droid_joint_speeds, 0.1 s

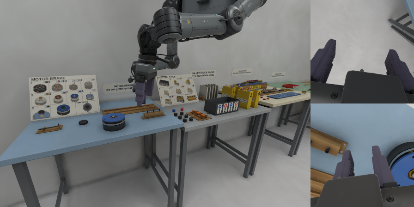R joints -5 -4 6 96 -39 -92 -66, 388 -210 974, -1 3 -100, 99 16 -1, 32. L joints 52 -6 -26 38 -76 -66 28, 588 6 1095, 3 -12 -99, -94 -34 1, 82. Torso joints 701. Base. Camera 984 382 1238, -74 -60 -31, -63 78 0

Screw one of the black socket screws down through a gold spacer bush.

[-0.58, 0.29, -0.11, 0.26, 0.06, 0.41, 0.26, 0.66, 0.00, 0.00, 0.00, 0.00, 0.00, 0.00, 0.00, 0.13, 0.000, 0.000, 0.000, 0.00]
